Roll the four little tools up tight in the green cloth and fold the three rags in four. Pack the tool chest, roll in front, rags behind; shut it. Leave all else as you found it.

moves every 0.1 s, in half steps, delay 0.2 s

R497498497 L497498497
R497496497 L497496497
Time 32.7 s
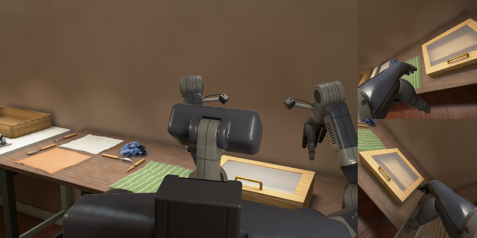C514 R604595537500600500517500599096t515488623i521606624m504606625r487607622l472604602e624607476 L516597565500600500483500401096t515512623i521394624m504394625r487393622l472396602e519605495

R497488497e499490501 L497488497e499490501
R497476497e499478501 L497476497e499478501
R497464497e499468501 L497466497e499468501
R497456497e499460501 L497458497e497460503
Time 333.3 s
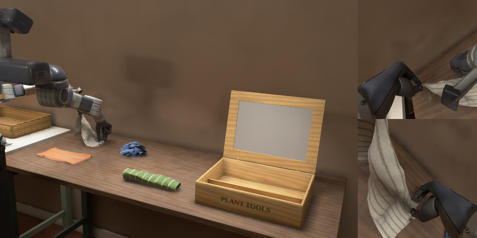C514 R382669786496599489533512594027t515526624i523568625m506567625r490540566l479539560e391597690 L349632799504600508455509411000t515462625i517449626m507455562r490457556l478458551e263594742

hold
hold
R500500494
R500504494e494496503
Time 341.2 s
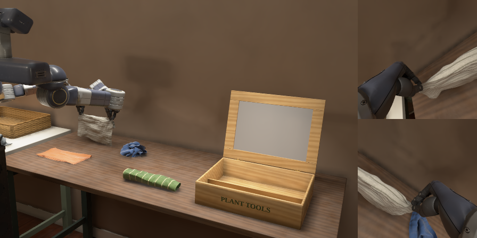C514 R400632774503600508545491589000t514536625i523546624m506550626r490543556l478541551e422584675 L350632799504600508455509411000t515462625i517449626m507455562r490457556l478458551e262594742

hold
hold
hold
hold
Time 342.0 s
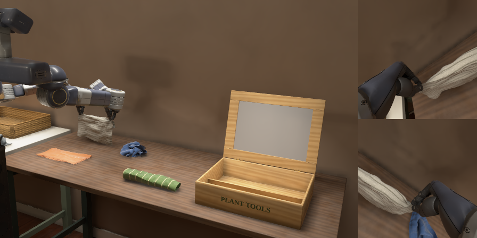C514 R399632773503600508545492589000t514536625i523546624m506550626r490543556l478541551e422585675 L349632799504600508455509411000t515462625i517449626m507455562r490457556l478458551e262595742

R480500454497500500500 L477500454496500502500
R479500450496500502500e515500484 L476500453496500502500e476504491
R479502450e515498484 L477502451496500502500e476504491
R479500450497500503500 L477502451496500502500e477506489
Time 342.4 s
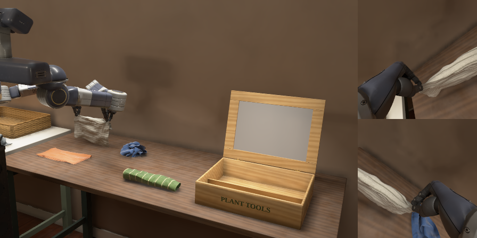C514 R396632765503600506545493589000t514536625i523546624m506550626r490543556l478541551e425586671 L345632791503600506455507411000t515462625i517449626m507455562r490457556l478458551e257597740

R477500451496498502500 L477500451496500502500
R479500450496500502500 L476500450497500503500
R477502448496500502500 L474500451497500503500
R479502450496500502500 L476500453496500502500
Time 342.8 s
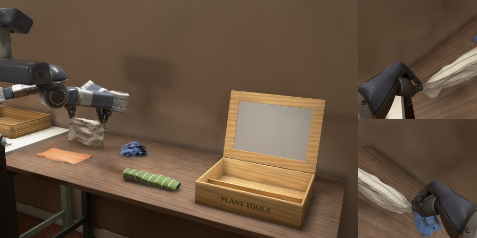C514 R391633755502600504545496589000t514536625i523546624m506550626r490543556l478541551e428586667 L340633780502600504455504411000t515462625i517449626m507455562r490457556l478458551e251598737

R480502457496500502500e507502490 L480500457496500502500e481502491
R483500462e507496493 L483500462
R488498469499500501500 L485500472497500503500
R491500478 L489500479
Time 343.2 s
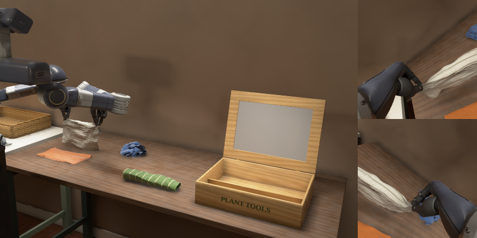C514 R386633745501600501545498589000t514536625i523546624m506550626r490543556l478541551e430588664 L335633771501600501455502411000t515462625i517449626m507455562r490457556l478458551e246600734

R497500489497500500500 L494500489
hold
R500498497500500500500
R499498499
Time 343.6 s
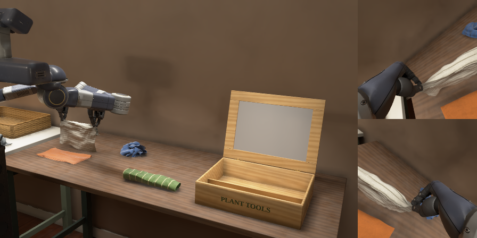C514 R384634740500600500545500589000t514536625i523546624m506550626r490543556l478541551e430587663 L332634766500600500455500411000t515462625i517449626m507455562r490457556l478458551e244601733

hold
hold
hold
L500498497
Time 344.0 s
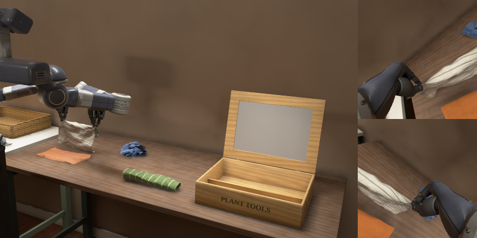C514 R384633740500600500545500589000t515538625i522544624m506550626r490543556l478541551e430587663 L332634766500600500455500411000t515462625i517449626m507455562r490457556l478458551e244601733

hold
R500500497
R500504497 L501502499
R500510500 L501510499
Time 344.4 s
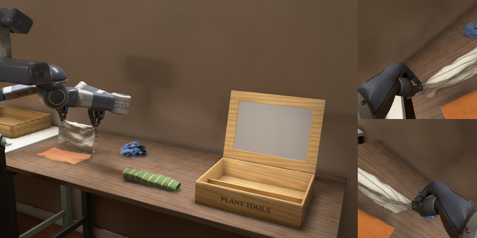C514 R384633740500600500545500589000t515538625i522544624m506550626r490543556l478541551e430587663 L332634766500600500455500411000t515462625i517449626m507455562r490457556l478458551e244601733

R501518501 L501518501
R501524501 L501524501
R504526504 L502526504
R504526507499500501500 L503526508500500500500
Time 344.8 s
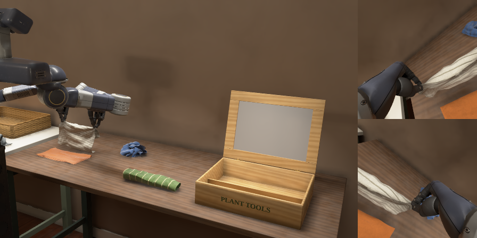C514 R384635741500600500545500589000t515538625i522544624m506550626r490543556l478541551e430589663 L333635766500600500455500411000t515462625i517449626m507455562r490457556l478458551e244602733

R506524511 L507524512497500500500
R509522517496500502500 L510524515494500503500
R510522518494500503500 L510522518494500503500e519494512
R509522520494500503500 L511520521494500503500
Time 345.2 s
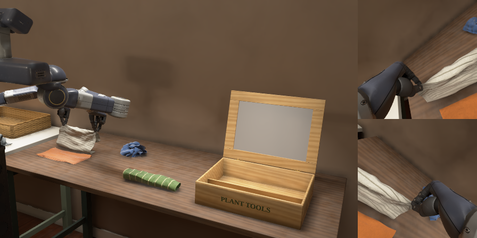C514 R385642743499600499545501589000t515538625i522544624m506550626r490543556l478541551e429592663 L334642769500600499455499411000t515462625i517449626m507455562r490457556l478458551e245605732

R511520521494500503500e492500512 L509520520494500503500
R511518521494500503500e491500513 L511518521494500503500
R511518521494500503500e489500515 L511518521496500502500
R511520521 L511518521496500502500
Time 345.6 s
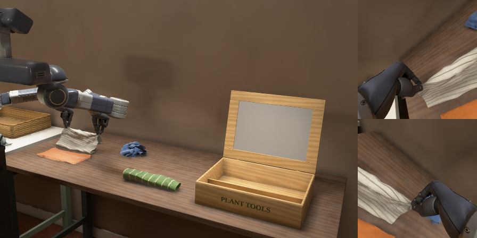C514 R387646747497600495545506589000t515538625i522544624m506550626r490543556l478541551e428593665 L336646773497600495455494411000t515462625i517449625m507455562r490457556l478458551e249604734

R512520519497500500500 L512520519496500502500
R511520521496500502500 L512518519
R511518521497500503500 L511518521499500501500
R511518521497500503500 L511520521496500502500
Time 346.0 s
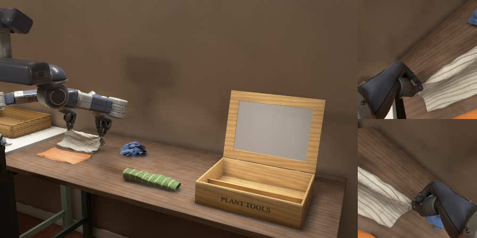C514 R390651752496599491545510589000t515538625i522544624m506550626r490543556l478541551e425593668 L338651778495599490455489411000t515462625i517449625m507455562r490457556l478458551e253604736

R512518519 L511520521
R511518521499500501500 L511518521497500503500
R511520521496500502500 L511518521497500503500
R511520521496500502500 L511518521497500500500
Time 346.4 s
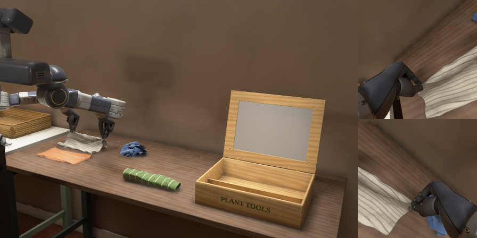C514 R392655757494599488545513588000t515538625i522544624m506550626r490543556l478541551e423595670 L341655782494599488455487412000t515462625i517449625m507455562r490457556l478458551e258604737

R511518521 L511518521497500500500
R511518521499500501500 L511518521497500503500e530492509
R512518519496500502500 L511518521497500503500e531490510
R512518519496500502500 L511518521497500500500
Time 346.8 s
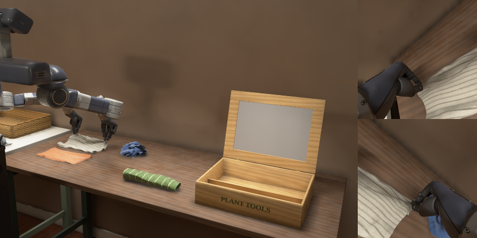C514 R394660761492599485545516588000t515538625i522544624m506550626r490543556l478541551e419596674 L343660787493599485455484412000t515462625i517449625m507455562r490457556l478458551e263604738

R512518522497500503500 L511518521497498500500
R511518521497500503500 L511518521497498503500
R509518520 L512518519497500503500
R510520518497500500500 L512518519497500500500
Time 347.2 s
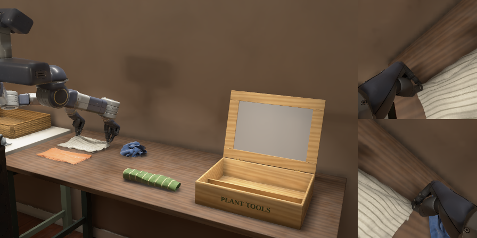C514 R397665767491598482544520587000t515538625i522544624m506550626r490543556l478541551e414597678 L346665793491598482456480412000t515462625i517449626m507455562r490457556l478458551e270603740

R510518518497500500500 L509516520497500500500
R509514517497500500500 L509514517499500501500
R507510512499500501500 L507510512499500501500
R504506507 L504508507
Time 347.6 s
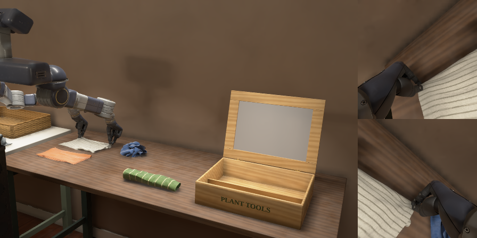C514 R400669772490597480544523587000t515538625i522544624m506550626r490543556l478541551e408597682 L348669798490597479456477413000t515462626i517449626m507455562r490457556l478458551e277602740

R501502501
hold
L500498497
hold
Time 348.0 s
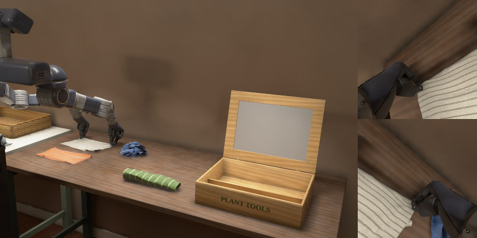C514 R401671774489597479544524587000t515538625i523545624m506550626r490543556l478541551e403597685 L350671800489597478456476413000t515462626i517449626m507455562r490457556l478458551e282602740

hold
R501498499501500499500t502516494i499497499m499492496 L500496500501500499500t504467484i506530484
R503496500504500498500t501507497i502508502m500501498r500499502l500499501 L501496501504500498500t502480491i503516492m500501504r500501502l501501502
R501496501504500498500t500492499i502518502m501514500r500499504l501498506 L501496501506500497500t500502497i499492500m500501508r500501505l501501503
R501496499504500498500t500483500i502522502m500519500r500499506l501498505 L500496500506500497500t500515499i498480501m500499508r500503509l500501505
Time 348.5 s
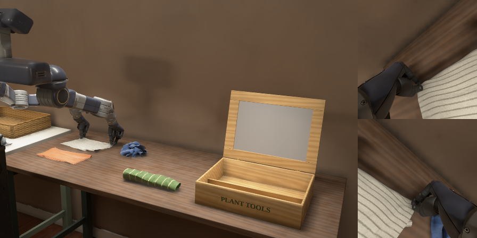C514 R401671774490597479544523587000t515538625i523545624m506550626r490543556l478541551e403597685 L350671800490597479456477413000t515462626i517449626m507455562r490457556l478458551e282602740

R500496500506500497500i501519500m500518500r500499504l500499504 L500496500504500498500t499517500i497479500m500501508l500501504
R503496500506500497500t500490500i499512499 L501496501504500498500i499485500m500500502
R503496500506500497500r500500502l500500502 L501496501506500497500t500505500i500496499m499500502r500500502l500500502
R501496501506500497500m500501500r500500502e501494501 L501496501506500497500m499500501l500500502
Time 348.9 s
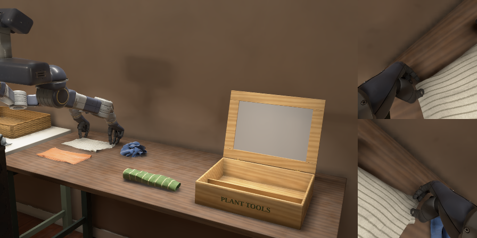C514 R401671776491598483544519588030t515524625i525567626m506569626r490541562l478539556e405598684 L350671801491598483456481412017t515475624i515430626m507456573r490460564l478460556e280603740

R500496500506500497500i500501500 L501496501506500497500r500500501
R501494501504500498500r500500502l500500502 L501496501504500498500
R501498499503500500500 L501498499503500500500l501500501
L500498497
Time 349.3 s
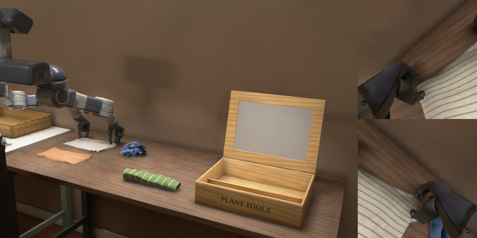C514 R402670776493599487544515588034t515523624i523571625m506571625r490541564l478539558e406597683 L351670802494599486455485412020t515478624i515429625m506456574r490460566l478460558e279603740

Rr500499501 Ll501501501
Rl501500500
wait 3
L498498496
hold
hold
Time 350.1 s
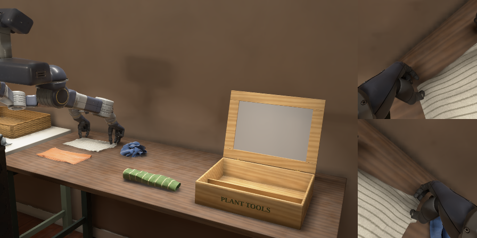C514 R402670777493599488544514588034t515523624i524571625m506571625r490540566l479539560e407597683 L351670803494599487455486412020t515478624i516429625m506456574r490460566l479461559e279603740

hold
R500484497504500498500 L499484499504500498500
R501468496507500496500 L497468497507500496500e482490505
R503454491510500495500 L494454495510500495500
R502446486513498495500 L491446492511502494500
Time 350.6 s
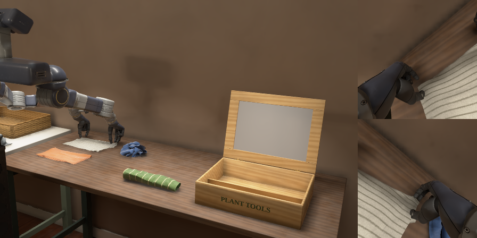C514 R402669777494599489544513589034t515523624i524571625m506571625r490540566l479539560e407597683 L351669803494599488455487412020t515478624i516429625m506456574r490460566l479461559e278603740

R506450476510486498500 L485450486508514494500
R509460464506474503500 L480458481503526494500
R509466459503470506500e551494452 L478466477500530494500
R510468457502470504500 L475470474497532494500
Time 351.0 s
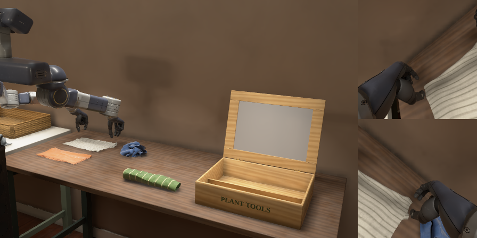C514 R404658774497600496538504592034t515523624i524571625m506571625r490540566l479539560e416594677 L348658801498600496449496414020t515478624i516429625m506456574r490460566l479461559e269602740

R510468457503468503500 L475470474497532494500e460494493
R510468457504468504500 L475468474498532496500
R510470457503468506500 L475468474498532496500
R510472457503470506500 L475470474497530494500
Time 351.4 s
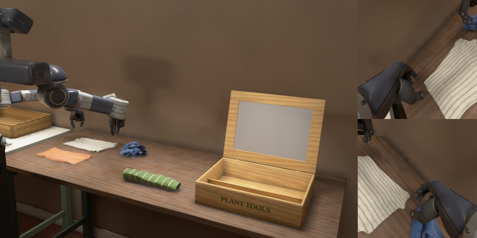C514 R405652766496600498519503598034t515523624i524571625m506571625r490540566l479539560e427593666 L344652797501600495432497427020t515478624i516429625m506456574r490460566l479461559e258601738

R509474462502472504500 L478472477497528494500
R507476466502476504500 L481476479498524496500
R506482473500482503500 L485482483500518497500
R504488481501486501500 L488488489500512497500
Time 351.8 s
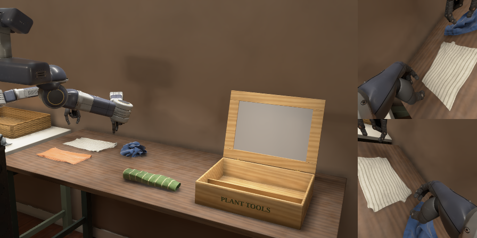C514 R407645756493600499494501600034t515523624i524571625m506571625r490540566l479539560e433594656 L338645791504600493416499446020t515478624i516429625m506456574r490460566l479461559e252601736

R501494490 L493494493499506499500
R500498494 L498498496
hold
hold
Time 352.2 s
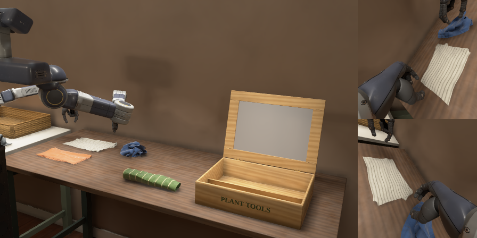C514 R408643753492600499486499599034t515523624i524571625m506571625r490540566l479539560e434595652 L336643789504600492412500453020t515478624i516429625m506456574r490460566l479461559e249602735

hold
Lt500503501i500495501m500500504
Lt500514502i501487502m499495523
Lt500524501i505475501m499472544
Lt500528498i507473498m500448544
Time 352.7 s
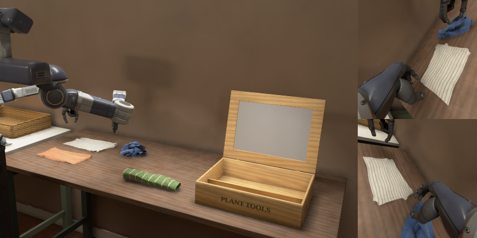C514 R408643753492600499486500599034t515523624i524571625m506571625r490540566l479539560e434595652 L336643789504600492412500452023t515480625i516426626m506457576r490460566l479461559e249602735

Lt500522497i504483498m501449527
Li504490498m501464508
Lm501482500
hold
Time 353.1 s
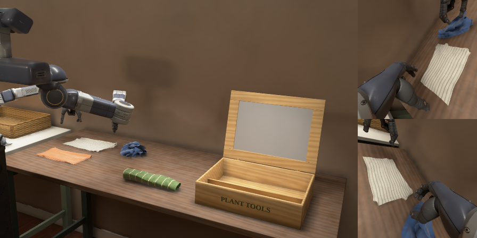C514 R408643753492600499486500599034t515523624i524571625m506571625r490540566l479539560e434595652 L336643789504600492412500452094t515510624i522397625m506406626r490460566l479461559e249602735

hold
hold
R494502497t500503500i500496500m500496500 L498502496501502501500t500491501i500504500m500505500
R490504496500498500500i500499500m500498500 L498506493t500483501i500512500m500513500
R484508496500496500500t500508499i500497500m500496499r500501498l500500498e499496507 L498508487501504501500
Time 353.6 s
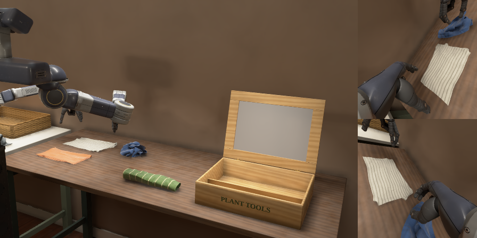C514 R408643753492600499486500599034t515523624i524571625m506571625r490540566l479539560e434595652 L336643789504600492412500452096t515512623i524396625m506393625r490460566l479461559e249602735

R480510495501496499500t500499500i500499500m500499500r499500500l500500501e499500504 L497510486503504500500t500487500i500507499m500512500
R477512495500496497500t500504499i500497499m500497499r500500499l500500499 L497514486503504500500t500486500i500509499m500512500
R476514494500496497500t500499501i500499500m500499500r500500501l500500501 L497516486503504500500t500485500i500512500m500512500e496504496
R476514494501496499500t500504500i500498500m500499500 L498516484501506501500t500486500i500512500m500512500
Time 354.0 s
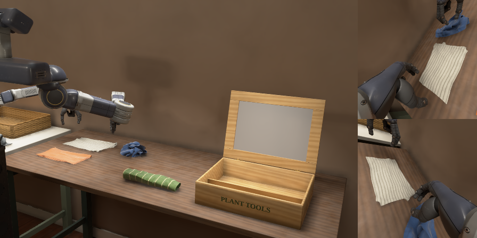C514 R405645753492600499484500599025t515528624i524568625m506567625r490540565l479539559e434595652 L336645788503600494411500455073t515495624i524408625m506407625r490460566l479461559e249603734

R476514494501494499500t501508498i499496499m500497499r500501498l500500498 L498514484501506501500t500490500i500512500m500512500
R476514494500494497500t500499500i500500501m500501500r500500501l500500501 L498516484501506501500t500492500i500512500m500512500
R476514494500496497500i500502501l500500501 L498516484503504500500t500503500i500505500m500505500
R476514494501496499500m500502501 L498516484503504500500t501494499i500503499m500503499r500500499l500500499
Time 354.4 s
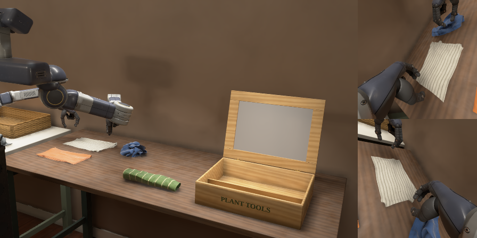C514 R400648752494600499480500598020t515531624i523565625m506566625r490541565l479539559e433596652 L335649785503600495409500458041t515479624i524422625m506422625r490460566l479461559e247604733

R477514495501496499500 L497516483501506501500t500499500i500503500m500503500r500499500l500500501
R477514495501496499500 L498514484503506503500t500497500i500504500m500504500r500500501
R476514494500494497500 L498514484504504501500t500499501m500504501r500500501l500500501
R476514494500494497500 L498516484503504500500t501492498i500503499m500503499r500500499l500500499
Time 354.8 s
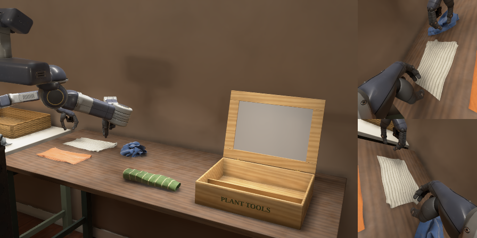C514 R395652751495600499477500597025t515527624i523567626m506567625r490540566l478539560e432598653 L335653782502600496408500462030t515474624i524430625m506429625r490460566l479461559e246607731

R474514495500496497500 L497516483501506501500t502481495i499508498m500508497r500500497l500500497
R476514494501496499500 L498516484501506501500t500501500i500500501m500500501r500500499l501500500
R477514495501496499500e496502507 L498516484503504500500i500498501m500498501r500500501l500500501
R477514495501496499500 L498516487503504500500
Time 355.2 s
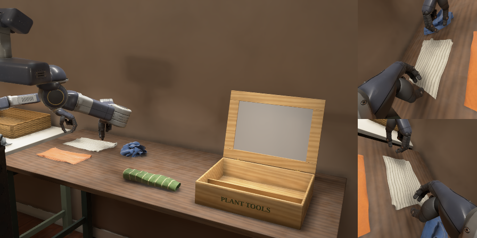C514 R391655751497600499474500597025t515527624i523567626m506567625r490540566l478539560e431600655 L335656780501600498406500465021t516470623i524434625m506434625r490460566l479461559e245609729

R477514495500494497500 L498516490501504501500
R480516495 L498518493
R487520496501498499500 L498518493
R493522496501498499500 L500520494e503504497
